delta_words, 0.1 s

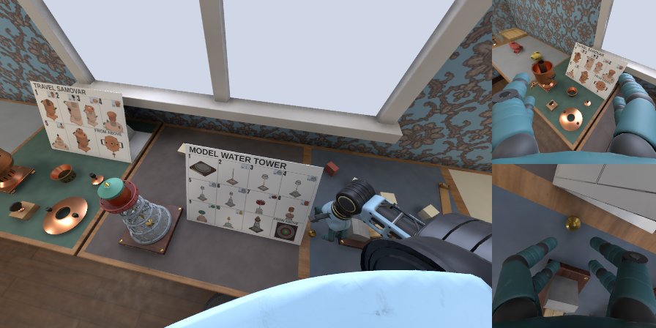R 270 661 219, 0 100 0, -20 0 98, 41, tips 19 -29 131, 19 29 131, -19 29 131, -19 -29 131. L -605 214 170, -43 38 82, 88 0 47, 112, tips 19 66 131, 19 -66 131, -19 -66 131, -19 66 131. Base. Head -18 54. Camera 723, 0 81 59, 100 0 0

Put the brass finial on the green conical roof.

R left 1 down 5 near 1 open 1i500500500m500500500r500500500 L right 0i500500500m500500500r500500500 B500500500 E500500
